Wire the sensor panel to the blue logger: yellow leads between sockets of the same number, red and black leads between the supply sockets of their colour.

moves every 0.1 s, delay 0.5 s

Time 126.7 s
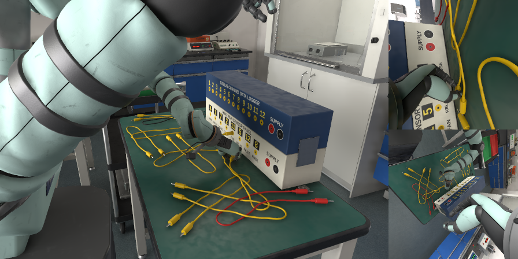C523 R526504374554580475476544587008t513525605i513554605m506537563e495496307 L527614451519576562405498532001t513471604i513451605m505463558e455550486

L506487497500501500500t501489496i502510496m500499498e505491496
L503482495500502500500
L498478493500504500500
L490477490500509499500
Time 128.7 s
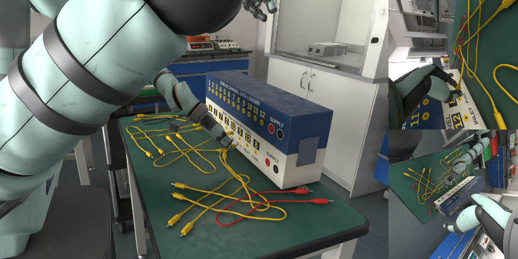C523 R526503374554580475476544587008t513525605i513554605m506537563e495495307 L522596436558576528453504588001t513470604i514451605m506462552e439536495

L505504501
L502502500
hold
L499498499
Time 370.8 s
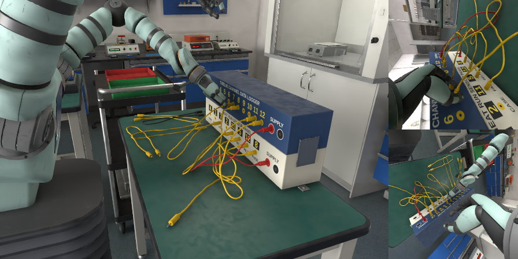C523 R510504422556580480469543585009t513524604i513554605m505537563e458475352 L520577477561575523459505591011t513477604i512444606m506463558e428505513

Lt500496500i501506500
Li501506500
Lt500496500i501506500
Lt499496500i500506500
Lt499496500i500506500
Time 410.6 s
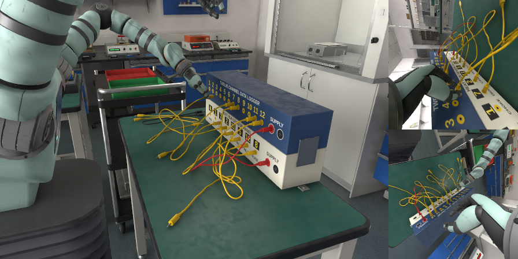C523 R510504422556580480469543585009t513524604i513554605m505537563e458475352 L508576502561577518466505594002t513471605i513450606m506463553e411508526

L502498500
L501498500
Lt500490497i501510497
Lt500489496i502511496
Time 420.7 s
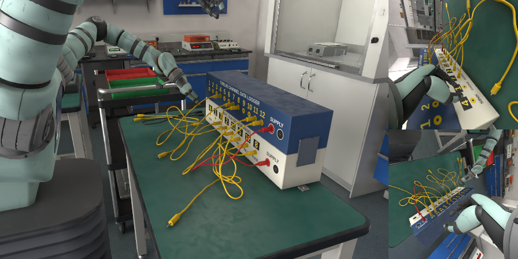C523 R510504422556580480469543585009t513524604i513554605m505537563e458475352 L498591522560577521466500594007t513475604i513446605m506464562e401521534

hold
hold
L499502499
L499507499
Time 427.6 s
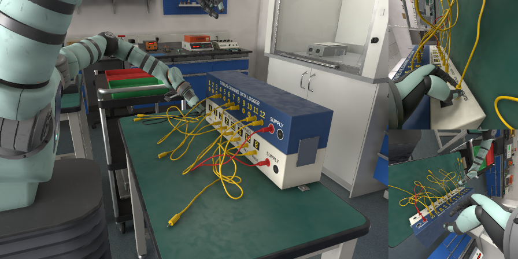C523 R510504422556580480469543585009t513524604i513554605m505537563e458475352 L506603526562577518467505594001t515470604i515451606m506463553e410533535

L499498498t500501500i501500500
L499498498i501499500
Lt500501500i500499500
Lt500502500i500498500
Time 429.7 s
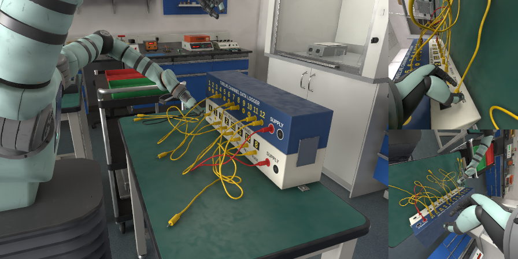C523 R510504422556580480469543585009t513524604i513554605m505537563e458475352 L503604524561575526455505589011t513478605i513444606m505463562e405532536

Lt500494500i501507499
Lt501496498i501505498
Lt501489496i502512496m500500499
Lt501485495i502516495m500500497
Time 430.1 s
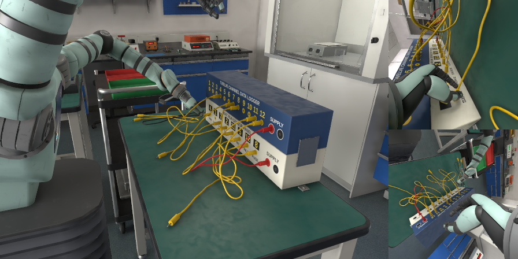C523 R510504422556580480469543585009t513524604i513554605m505537563e458475352 L503604524561575526455505589002t513471605i513450606m505463562e405532536

hold
Lm500500497
Lm500500497
hold
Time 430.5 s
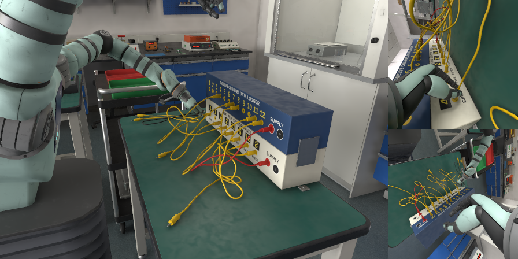C523 R510504422556580480469543585009t513524604i513554605m505537563e458475352 L503603524561575526455505589000t513469605i514454606m505463562e405532536

hold
L500498499499500502500m500500497
L501496499498500504500
L503496500499500504500
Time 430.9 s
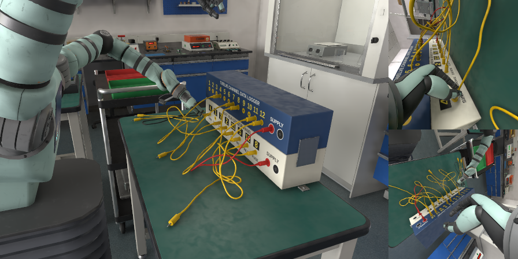C523 R510504422556580480469543585009t513524604i513554605m505537563e458475352 L503603524561575526455505589000t512470606i514456606m505463558e405532536

L505496502500499503500t502484495m500499498
L506497502
L508498503500500500500
L508499504t500481494i502513495
L509500505
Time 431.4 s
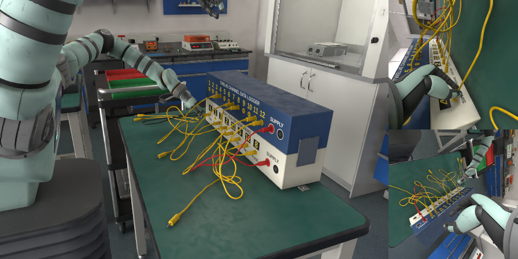C523 R510504422556580480469543585009t513524604i513554605m505537563e458475352 L503603524558577525455505589000t512470606i514456606m505463555e406531536

Lt499485496i500508497
L507502504m500500502
hold
hold
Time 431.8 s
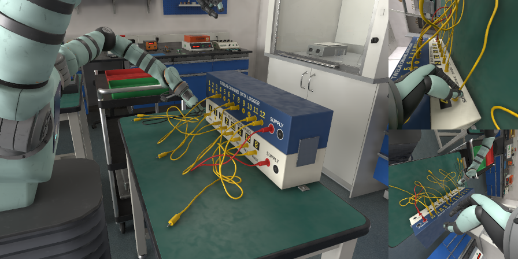C523 R510503421556580480469543585009t513524604i513554605m505537563e458475352 L504603525556579525455504589000t514471606i514459605m505462553e409529535

hold
L504499502501500500500m500501501
L500498499500500500500t498490497i500502499m500501503
L500499499t498499498i499493500m500500505
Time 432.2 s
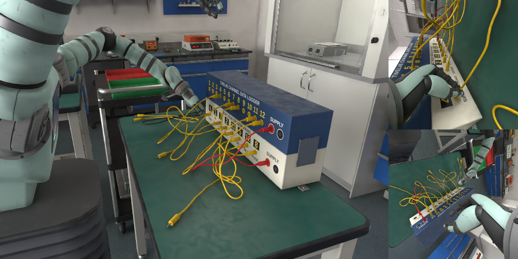C523 R509504421556580480469543585009t513524604i513554605m505537563e458475353 L504602525556579524454505589000t516471606i516458605m505462553e410529534

Lt498504498i498488500m500500505
Li498487500m500500505
L500498499t499504499i498487500
L498499498501500498500i499495500
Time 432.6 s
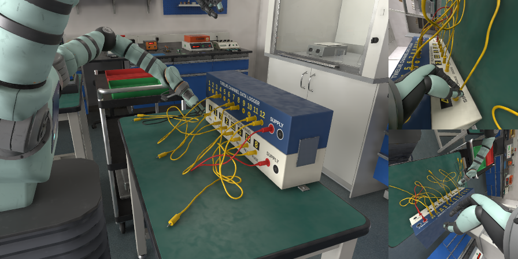C523 R510504421556580480469543585009t513524604i513554605m505537563e458475353 L504602525555580525455504589000t515471606i515459605m505462555e410529534

L496498498502500496500t500501500i500499500
L496498498502500495500i500502500
L496499498502500496500
L496497498501500497500
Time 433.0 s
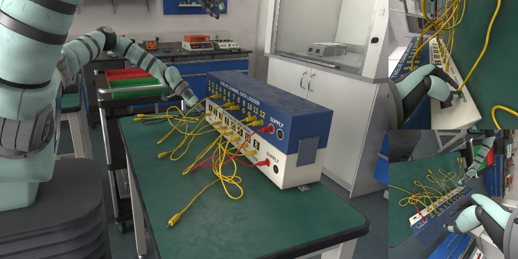C523 R510504422556580480469543585009t513524604i513554605m505537563e458475352 L504603525555580524455504589005t513474605i514450605m505463561e409529535

L497495498
L497492498
L497490498
L497491497
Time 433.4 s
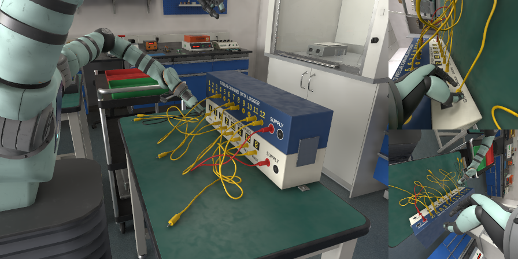C523 R510504422556580480469543585009t513524604i513554605m505537563e458475352 L503603524559576526455505589009t513476604i513445605m505463563e406530536

L497493497
hold
L499497499
hold
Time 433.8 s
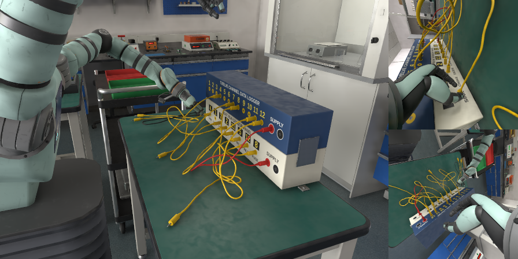C523 R510504422556580480469543585009t513524604i513554605m505537563e458475352 L502601524561575526455505589009t513476605i513446605m505463563e404531536

hold
L501501500501501500500
L503503502
L503506501500501500500
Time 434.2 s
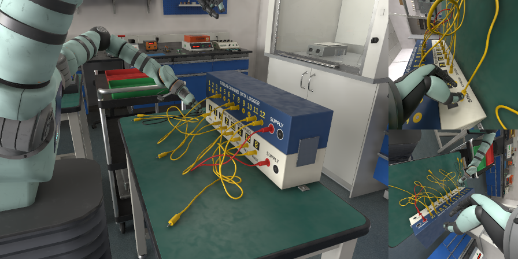C523 R510504422556580480469543585009t513524604i513554605m505537563e458475352 L501599524561575526455506589009t513476605i513446605m505463563e403529536

L502508500
L501507500500501500500
L500504499
hold
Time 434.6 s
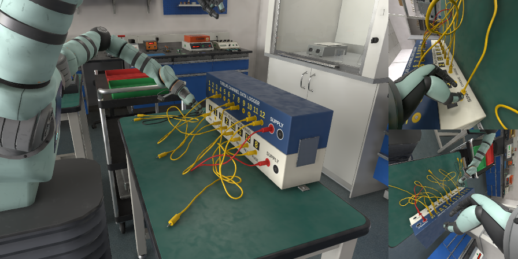C523 R510504422556580480469543585009t513524604i513554605m505537563e458475352 L501600524561575526456505589009t513476605i513446605m505463563e403529536

hold
hold
Lt500497500i500501500
Lt500495500i500503501
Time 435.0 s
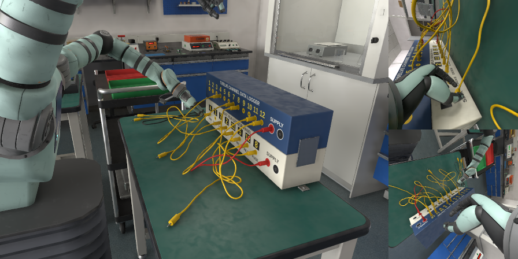C523 R510504422556580480469543585009t513524604i513554605m505537563e458475352 L503604525561575525457505590009t513476605i513446605m505463563e405532537

Lt500495500
Lt500495500i500505500
Lt500495500i501507500
Lt500495500i501507500
Li501507499
Lt500495499i501507498
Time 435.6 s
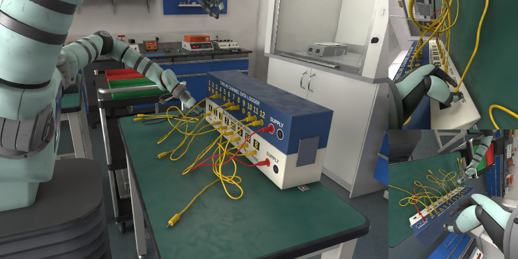C523 R510504422556580480469543585009t513524604i513554605m505537563e458475352 L503604525561575525457505590006t513474605i513447605m505463563e405533537

Lt501490497i502511496m500500498
Lt501485495i502515495m500500497
Lt501486495
Lm500500497
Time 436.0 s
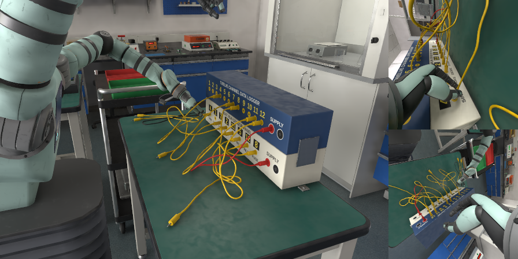C523 R510504422556580480469543585009t513524604i513554605m505537563e458475352 L503604525561575525457505590000t513469605i513452606m505463563e405533537

Lt501485495
Lt501485495m500500497
hold
hold
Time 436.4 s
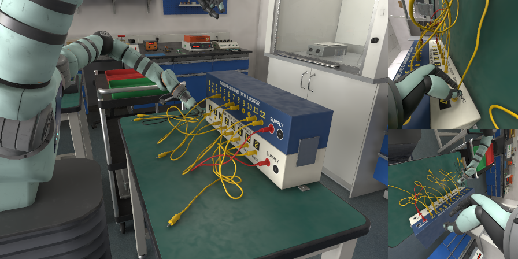C523 R510504422556580480469543585009t513524604i513554605m505537563e458475352 L503604525561575525457505590000t513468605i513454606m505463560e405533537

Lm500500498
L501497499499498503500
L502496499498497505500
L504496499499498504500m500500498
L506497501500499502500
L507498502500499501500
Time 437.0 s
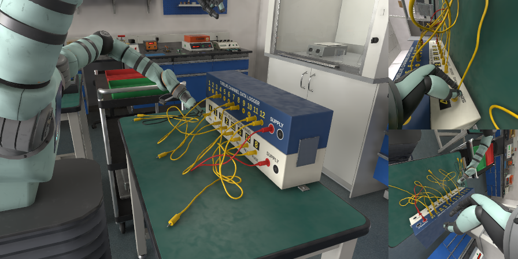C523 R510504422556580480469543585009t513524604i513554605m505537563e458475352 L502604525561575525457505590000t513469605i514455606m505463557e405533537

L508499503
L509500504
L509500504
L509499504
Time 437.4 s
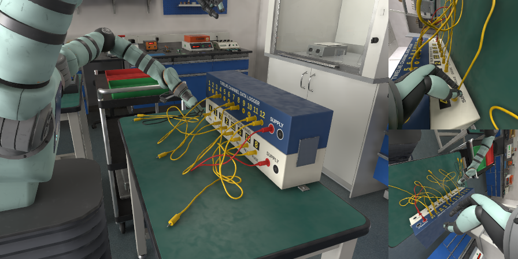C523 R510504422556580480469543585009t513524604i513554605m505537563e458475352 L503603525556579525454504589000t513469605i514456606m505463554e407530535

hold
Lt500481494i502511495m500499499
L508500505
hold
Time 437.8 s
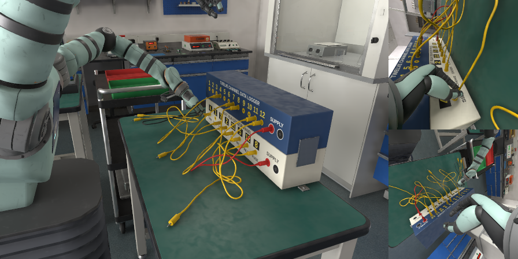C523 R509503421556580480469543585009t513524604i513554605m505537563e458475352 L504603525555579525454504588000t514472606i514458605m505463554e410530535

hold
hold
hold
L506500505
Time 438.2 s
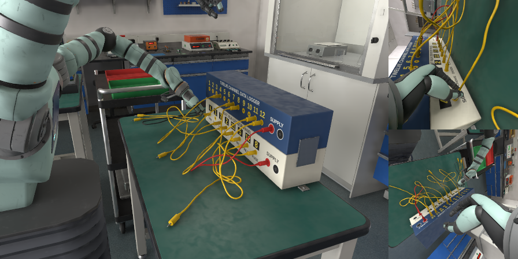C523 R509504421556580480469543585009t513524604i513554605m505537563e458475353 L504603525555579525454504588000t514472606i514459605m505462553e410530534

L507500505
L508500505
hold
L508501506
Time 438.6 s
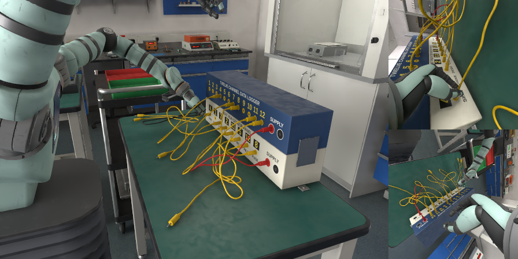C523 R510504421556580480469543585009t513524604i513554605m505537563e459475353 L505603525556579525454504589000t514470606i515457605m505462553e410530534

hold
hold
hold
L506500505
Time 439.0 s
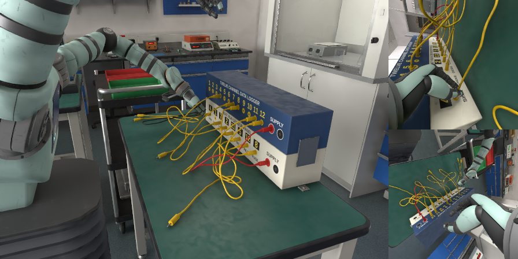C523 R509504421556580480469543585009t513524604i513554605m505537563e458475353 L505603525556579525454505589000t514470606i515457605m505462553e411530534

L504500504
L501500502
L499500501
L497499499
L496499498
L497498498
hold
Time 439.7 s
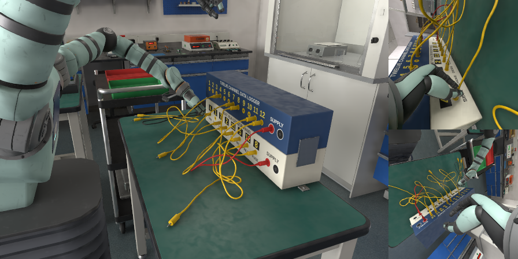C523 R510504421556580480469543585009t513524604i513554605m505537563e458475353 L505603525556579525454504589000t514470606i515457605m505462553e410530534

Lt502487496i502511496
Lt502486496i502513496
hold
Lt502491497i501508497m500501502
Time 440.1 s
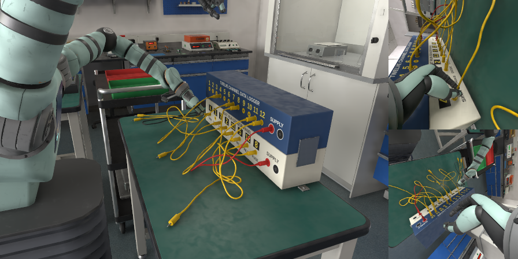C523 R511504422556580479469543585009t513524604i513554605m505537563e458475352 L504603525556579526453504588000t512468605i514456606m505462553e409529535

Lt501500498i499498499m500502506
Lt501506499i498491500m500501506
Lt501506499i498490499m500501506
Lt501506499i498490497m500500505
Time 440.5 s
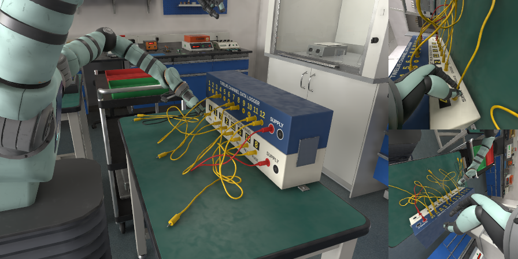C523 R510504422556580480469543585009t513524604i513554605m505537563e458475352 L504603525556579526453504588000t511468605i515455606m505462553e408529535

Lt500503500i499495499m500500503
Li500499500
Li500501501
hold
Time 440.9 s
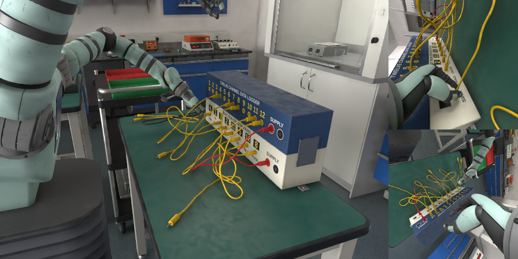C523 R510504422556580480469543585009t513524604i513554605m505537563e458475352 L504603525556579526453504588001t512472605i513452606m505464558e408529535

hold
hold
L499497499
L497494498
L495491497
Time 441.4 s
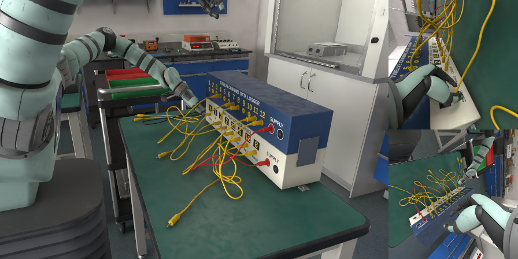C523 R510504422556580480469543585009t513524604i513554605m505537563e458475352 L504603525556579526453504588008t512476605i513446605m505464562e408529535

L494486499501501500500
L492484504502503501500
L491487514504506501500e497491498
L492493524507509502500
L494500535509512502500
L496505543510514502500
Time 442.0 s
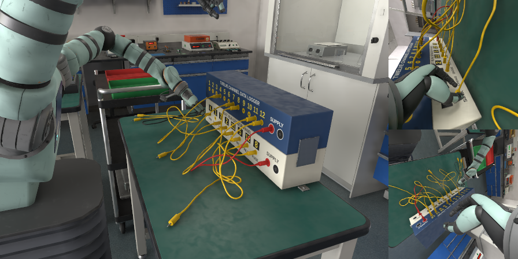C523 R510504422556580480469543585009t513524604i513554605m505537563e458475352 L503601524556579526453504588008t512476605i513446605m505464562e407528535

L498509543510513502500
L500509538510511501500
L501507528507508500500
L502504517505505500500
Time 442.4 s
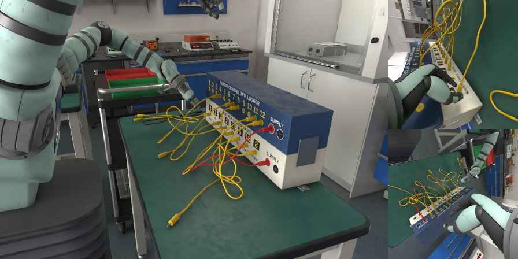C523 R510504422556580480469543585009t513524604i513554605m505537563e458475352 L500597531557578526461498592008t512476605i513446605m505464562e405524534

L501501507
L499498501501501500500
L499498499
hold
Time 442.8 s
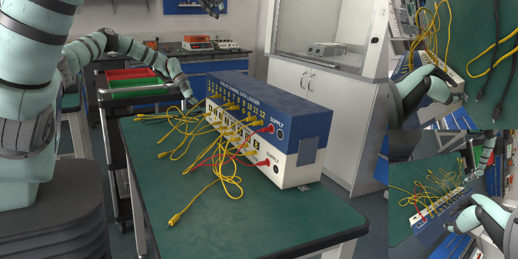C523 R510504422556580480469543585009t513524604i513554605m505537563e458475352 L499601550560576525480483597008t512476605i513446605m505464562e411531534

hold
L499501498500499500500
L499505497
L499510497500499500500
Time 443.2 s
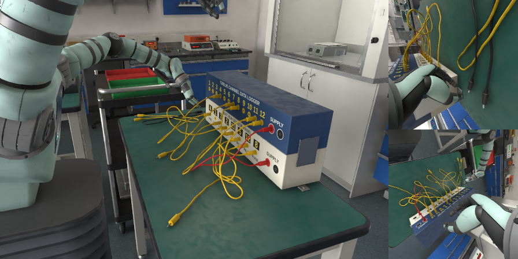C523 R510504422556580480469543585009t513524604i513554605m505537563e458475352 L500602555562575525486479597008t512476605i513446605m505464562e414534534

L500513496
L500511496501499500500
L499506498501499500500
L499502498
